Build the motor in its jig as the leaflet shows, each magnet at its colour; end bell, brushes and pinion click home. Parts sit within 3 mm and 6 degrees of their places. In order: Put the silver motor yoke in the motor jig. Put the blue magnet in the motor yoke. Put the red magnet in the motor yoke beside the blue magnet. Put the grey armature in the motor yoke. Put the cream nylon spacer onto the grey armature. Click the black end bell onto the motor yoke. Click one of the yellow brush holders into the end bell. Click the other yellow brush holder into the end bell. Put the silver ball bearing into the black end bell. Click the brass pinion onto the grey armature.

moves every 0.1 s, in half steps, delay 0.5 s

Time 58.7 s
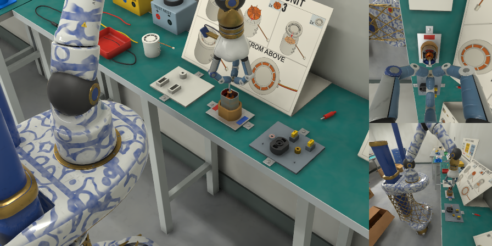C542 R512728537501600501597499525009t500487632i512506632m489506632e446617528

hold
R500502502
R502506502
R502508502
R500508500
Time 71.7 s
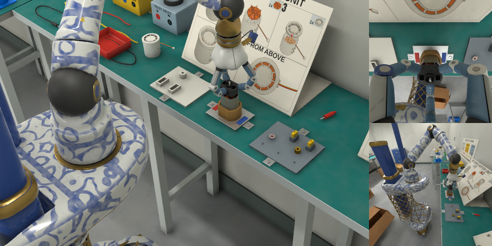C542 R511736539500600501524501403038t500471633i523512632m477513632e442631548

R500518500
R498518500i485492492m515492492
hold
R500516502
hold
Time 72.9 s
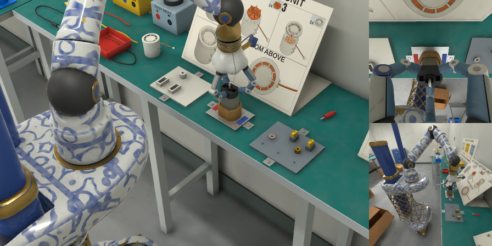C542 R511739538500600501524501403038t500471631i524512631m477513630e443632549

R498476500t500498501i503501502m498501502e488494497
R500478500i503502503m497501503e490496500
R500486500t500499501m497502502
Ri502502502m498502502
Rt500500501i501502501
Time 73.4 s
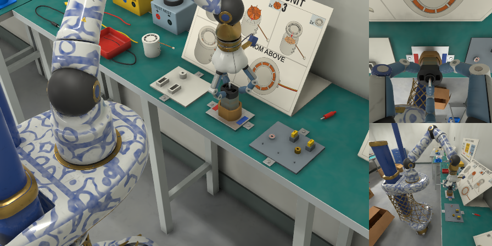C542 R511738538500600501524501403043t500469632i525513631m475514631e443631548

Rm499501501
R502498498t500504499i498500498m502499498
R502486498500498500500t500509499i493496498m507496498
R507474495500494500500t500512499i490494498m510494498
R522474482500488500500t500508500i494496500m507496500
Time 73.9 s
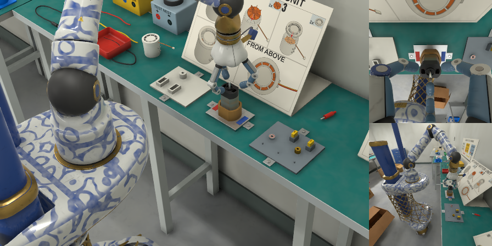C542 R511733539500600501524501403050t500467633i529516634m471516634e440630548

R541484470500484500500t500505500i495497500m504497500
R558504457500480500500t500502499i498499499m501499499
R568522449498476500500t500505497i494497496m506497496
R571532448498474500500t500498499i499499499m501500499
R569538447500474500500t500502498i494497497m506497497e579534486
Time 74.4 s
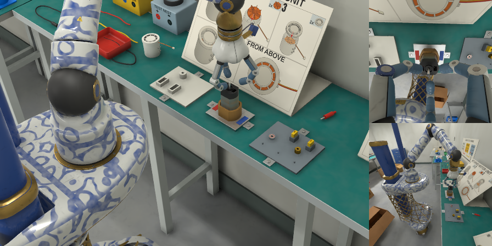C542 R512730538500600501527501404033t500476633i522513633m478513633e440629546

R569540447500472498500t500498502i501501502m499500502e577538484
R570540450500472498500t500501500i498499500m502499500
R566538451500476498500t500499502i502501502m498501502
R559536455500478498500
R542528468500484498500
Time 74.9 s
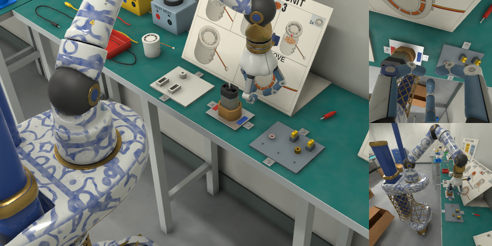C542 R529734525499600500547500412023t500480631i517510631m483510631e457632542

R527520479498492498500
R512510490
hold
R500500500
hold
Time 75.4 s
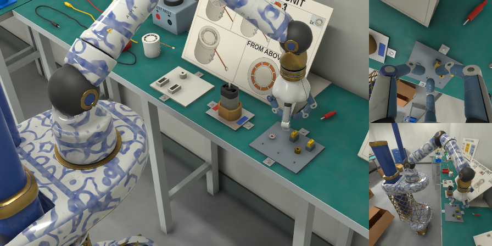C542 R547745512499600500567501425023t500480632i517510632m483510632e478643536

hold
R500510500500498500500
R500520502
R500524502502498500500
R500522500
R500516498
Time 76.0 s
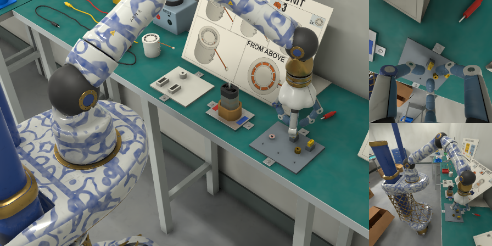C542 R549747510500600499568500427024t500480633i517510632m483510632e481646534

R500512500
hold
hold
hold
Rt500506500i496498501m504498501
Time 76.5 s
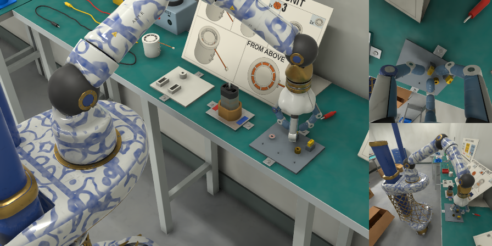C542 R549751510499600500569501428024t500480633i517510632m483510632e483648534

R500500500
Ri496498500m504498500
Rt500504500i495497500m505497500
Rt500504500i495497500m505497500
Rt500504500i500500499m500500499
Rt500500499i498499498m502499498
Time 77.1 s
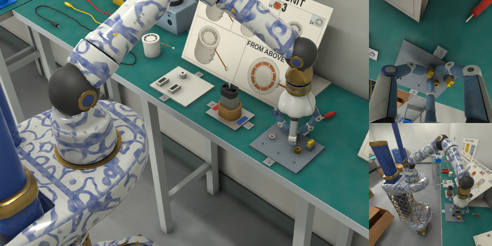C542 R549753510499600500569501428020t500482633i516509633m484509633e483648534

Rt500502497i494496495m506496495
Rt500505496i489494493m511494493
Rt500507495i488493492m512493492
hold
hold
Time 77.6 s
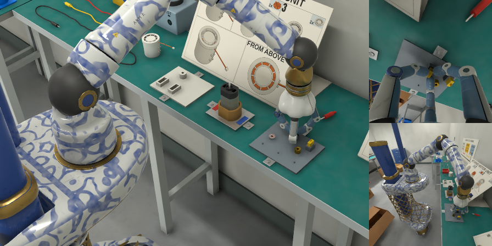C542 R549753510499600500569501428012t500488633i513508634m487508633e484648534

R498486502t500506496
R495470503
R483452511e471472510
R471440522e455462517
R453438537
R437442546
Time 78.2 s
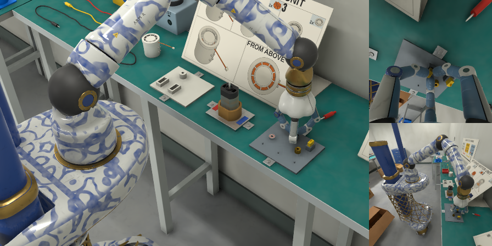C542 R549753510499600500569501428010t500488631i512507633m488507633e484649534

R430446550
R427448554
R427450556e414458510
R425452555e415464506
R425458555e418466501
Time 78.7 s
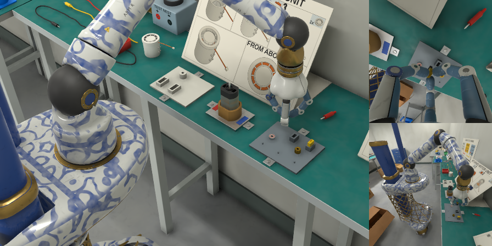C542 R543740515500600501569500428010t500488631i512507633m488507633e474639536

R427468554e423470496
R439494546e445486500
R454520535e467498509
R473532521e489506514
R490534508
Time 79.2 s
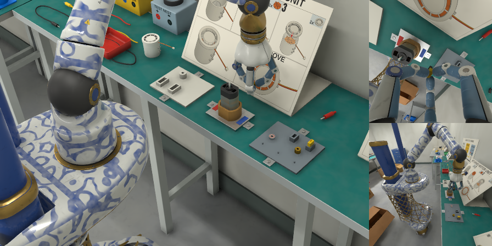C542 R522726530500600500569500428010t500488631i512507633m488507633e450626539

R500522502
hold
hold
hold
R500500498502500500500
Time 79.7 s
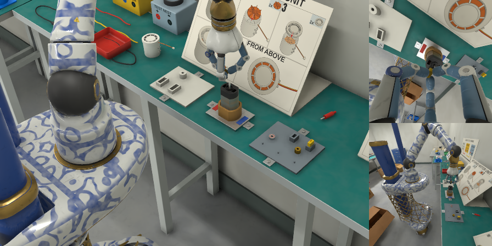C542 R508726541500600500569500428010t500488631i512507633m488507633e437622540

R503504497505498503500
R503506497t500506497i488494492m512495492
R502508498
R500508500
R500508500
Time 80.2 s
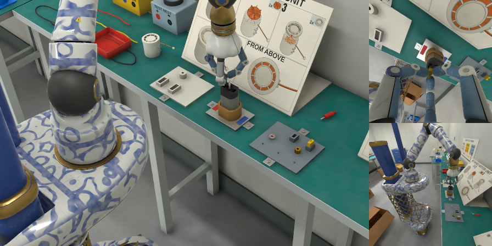C542 R507729541500600500569500428010t500488631i512507633m488507633e438623541

R500508500
R500508500
R500506500
hold
hold
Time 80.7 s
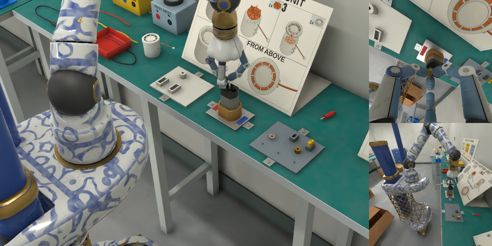C542 R508731541498600502570503429010t500488632i512507633m488507633e441624541

hold
R500504500
R500504500500502500500
R500508500t500505497i487495491
R498512502
R500512502
R500512500
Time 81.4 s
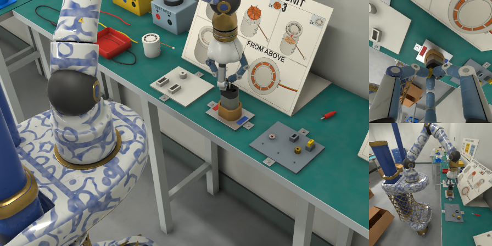C542 R508732541498600502570503429010t500488632i512507633m488507633e441624541

R500514500
R500516502
R500512502
hold
Rt500506497i489493493m511494493
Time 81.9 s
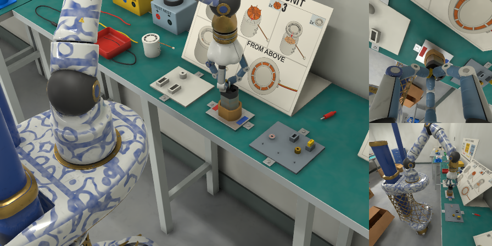C542 R508733541498600502569503428010t500488631i511507632m488507632e442625542

hold
Rt500505498i492495495m509495495
R498506502t500502499i497498498m503498498
R498502502t500499500i500501500m500501500
R500500500t500498500i501501500m499501500
R500498500t500498500i502501500m498501500
R500488500t500497500i502501500m497501500
R500476498t500495500i505502500m495502500
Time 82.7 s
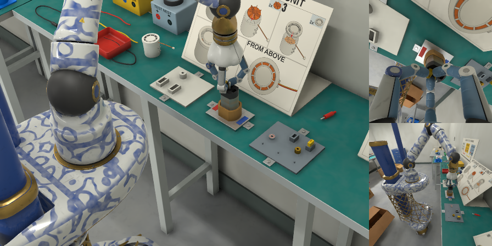C542 R508734540499600502569503428010t500488631i511507632m488507632e442625542

R507466495500496500500t500495501m496502500
R517464487498488500500t500496501
R537478469498478500500
R559496453498468500500m500500501e553510491
R572510444498462500500e567520492
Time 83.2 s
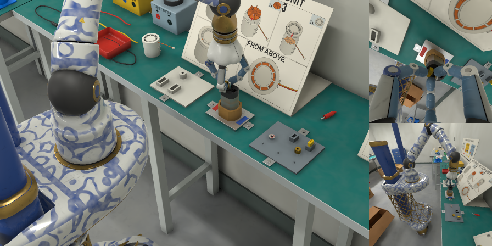C542 R508733540498600502569503428016t500485631i514509632m486509632e442625541

R574518440500458498500e575522485
R574522440500458498500
R574522440498458498500
R576522441498458498500
R574522440501458496500
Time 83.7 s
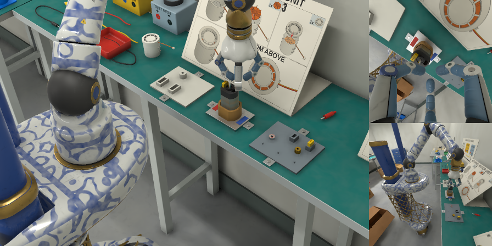C542 R518727533498600501582502443024t500480632i517510632m482510632e447623538

R572526440501458496500
R572528444498458498500
R566536449498460498500e560544468
R557542455501464496500e553542471
R535538471501476496500
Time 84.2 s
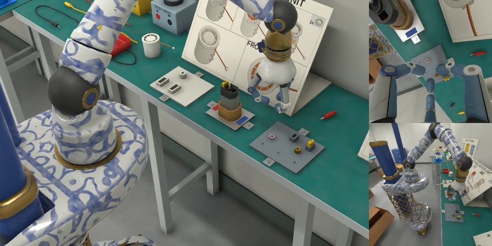C542 R539734516498600500598502481024t500480632i518510632m482510633e468631532

R517532485500486498500
R505518497
hold
hold
hold
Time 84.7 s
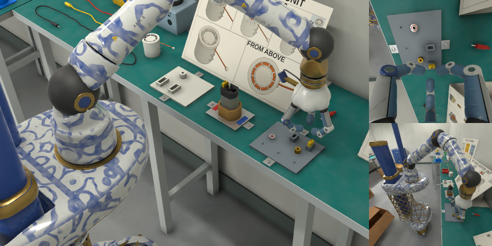C542 R556743502499600500598501518024t500480632i518510632m482510633e486642522

R502510502500498498500
R502522502
R502524502500498500500
R500520500500496500500
R500516500
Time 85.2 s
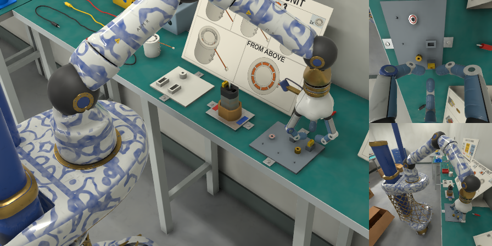C542 R558747501500600500598500522024t500480632i518510632m482510633e489645521

R500512500
R500506502
hold
R500500500
hold
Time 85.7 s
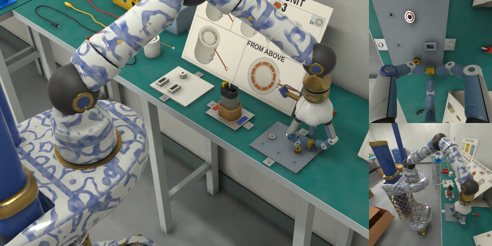C542 R558752501500600500597500524024t500480632i518510632m482510633e490647520

hold
hold
R498500500
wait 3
Rt500505501i496498501m505497500
hold
Ri496498500
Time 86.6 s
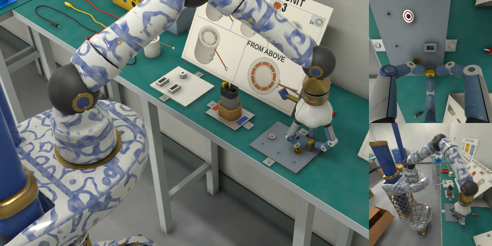C542 R558753501500600500597500525024t500480632i518510632m482510633e491648520

Rt500504500i495497500m505497500
Rt500504500i495497500m505497500
Rt500502500i500499500m505497500
Rt500501498i497498497m503499497
Rt500504496i493496494m506496494
Rt500506495i491495493m507496493
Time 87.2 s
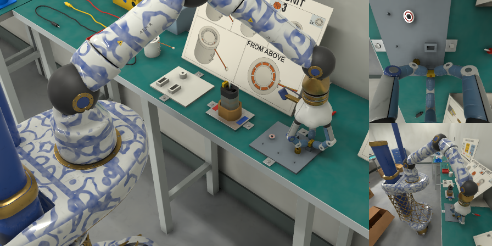C542 R558753501500600500597500525015t500485633i514508633m487507633e491647520

Ri492496495m507496495
Rt500505497
hold
hold
R500488500
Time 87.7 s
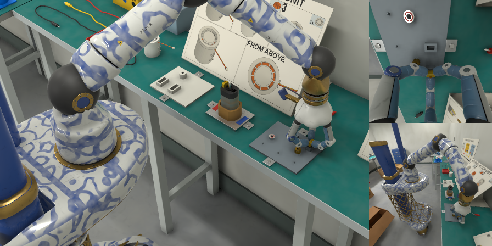C542 R558753501500600500597500525011t500486632i513507632m490506632e491647520

R498474502
R488460508
R473452519
R454452535
R436458548t500506497i491495494m507496495e438452532
R427464556t500506496i490495493m509495494
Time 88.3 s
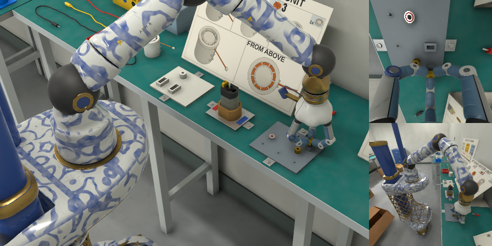C542 R558751501500600500597499525010t500486632i512507632m490506632e491647520

R424468557t500507495i489494492m510495493
R424470557
R424474559
R424474559
R424472557
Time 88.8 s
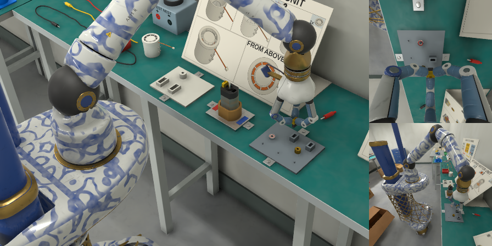C542 R546740510501600501597499525010t500487632i512507632m490506632e479636525

R429476554e435472506
R438482548
R456492533
R476502517
Rt500506497i491494494m508496495
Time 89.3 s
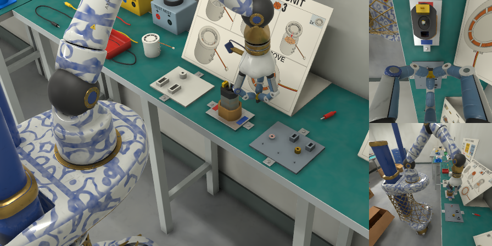C542 R527732525501600500597499525010t500487632i512507632m490506632e459623529

R499500504t500504497i493495495m506497496
hold
R500500500
Rt500505497
R498502500501498496500
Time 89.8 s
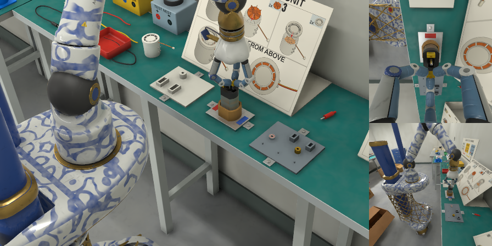C542 R512729535501600500597499525010t500487632i512507632m490506632e447618529

R498506502503496495500
R498508502503498497500
R500508502500500498500
R500508502
R500508500
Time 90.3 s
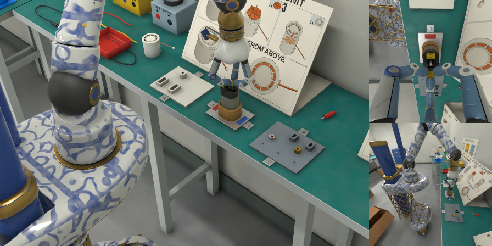C542 R512729535500600500597500525010t500486632i512507632m490506632e447618529

R500508498
R500506500
R500504500
Ri491495494m507496496
Rt500506496i490495493m508495494
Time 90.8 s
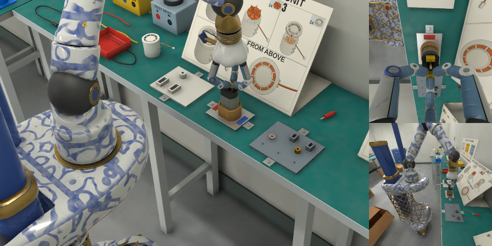C542 R512731536504600501596496526010t500486632i512507632m490506632e447618529

Rt500507496i489494492m509495494
hold
hold
R500504500
R500508500
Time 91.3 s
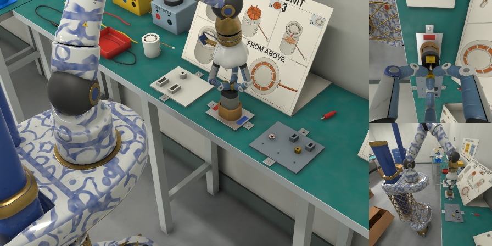C542 R512732536504600501596496526010t500486632i512506632m490506632e447618529

R500510500
R500512500t500506496i491495493m508496495
R500512500t500507496i490495493m509495495
R500514500i489494492m509495494
R500516500i489494493
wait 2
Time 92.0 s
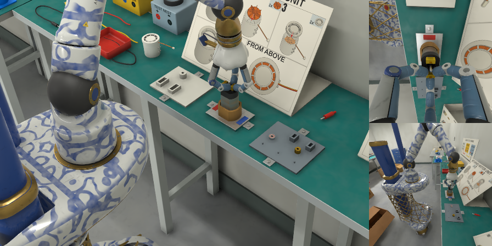C542 R512733536504600501596496526010t500486632i512506632m490506632e448618530

R500506500t500503499i494497497m505497498
R500502500t500499500i499500500m501500500
Ri501500500m499500500
R500500500t500498500i502501500m499501500
R498488498t500498500i502501500m498501500
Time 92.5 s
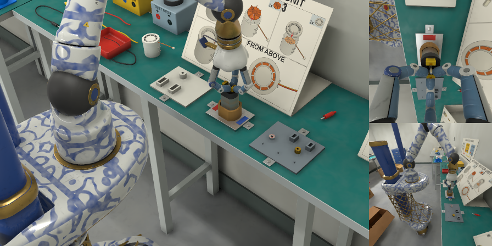C542 R512735536504600501596496526010t500487631i512507632m489506631e448619530

R500476498t500497500i503502500m498502500
R506470493500504500500t500495500i504503500m494503500
R516472485500510500500t500496501
R532498468500520502500t500497501m496502501
R547528451499530504500
R560550441500538502500e566546527
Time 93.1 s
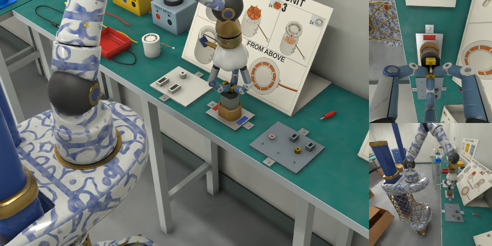C542 R512734536503600501596496526013t500485631i514507632m488507632e448618530

R558558439500542502500
R556562440500542502500
R555560444500538502500
R542546458500528500500
R524532473502516498500
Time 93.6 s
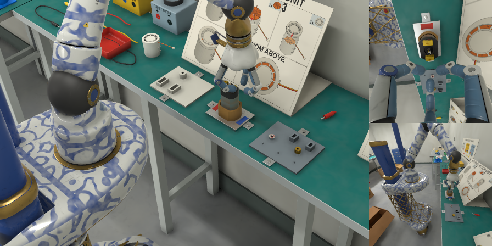C542 R519732529502600501599498511025t500480632i518510632m482510632e452620529

R511516486500508498500
hold
hold
hold
R500514500
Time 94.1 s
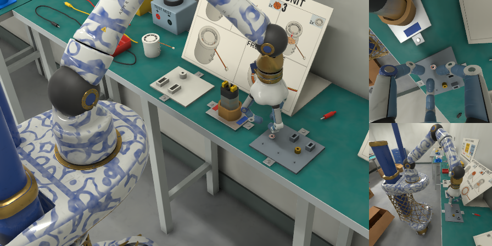C542 R533747514499600500597501476025t500479632i518510632m482510633e472634533

R500528502
R500532500
R500530500
R500524500
R500518500
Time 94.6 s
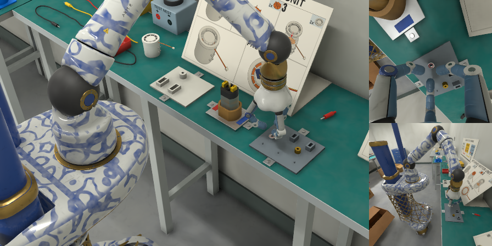C542 R535749512500600500596500472025t500479632i518510632m482510633e474636532

hold
hold
Rt500502501i498499501m502499501
Rt500505501i496498501m504498501
hold
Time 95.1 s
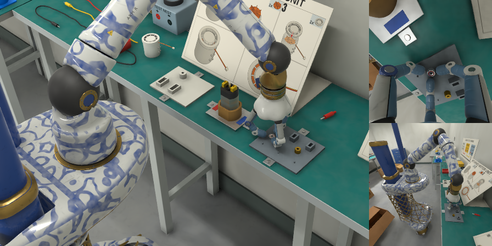C542 R535757512500600500596500472025t500479632i518510632m482510633e478640533

Rt500504500i496497500m504498500
R500504500t500504500i496497500m504498500
Ri496497500m504498500
Rt500499500i499500500m501500500
Rt500500499i497498498m503498498
hold
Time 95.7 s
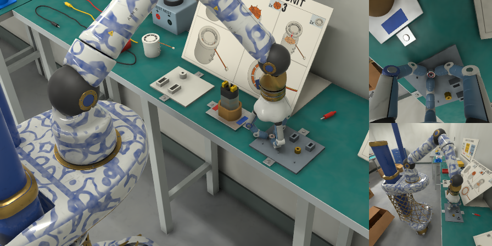C542 R535758512500600500596500472017t500484632i515509633m485508633e478640533

Ri497499498m503499498
hold
hold
R500490502
R497474503
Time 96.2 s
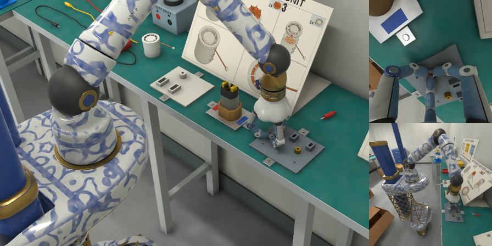C542 R535758512500600500596500472013t500485632i513507632m488507632e478640533

R490454510i498499499m502499499e472474504
R482440517e459466508
R468434532e445458509
R458432544e433454508
R451436549e429458507
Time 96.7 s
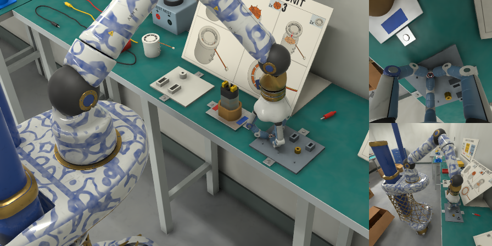C542 R535757512500600500596500472012t500485632i512507632m488507632e478640533

R448440552e428462503
R445444556502500502500e429464499
R445448558
R448462552i498498499
R458480544t500502499
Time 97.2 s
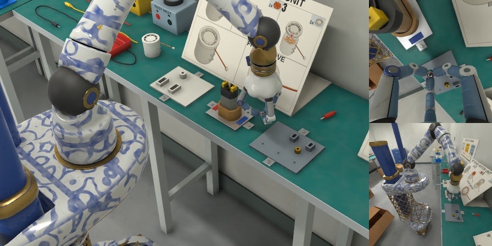C542 R530743518501600500596500472012t500485632i512507632m488506632e464629534

R473502529
R487516514
R495514505
hold
hold
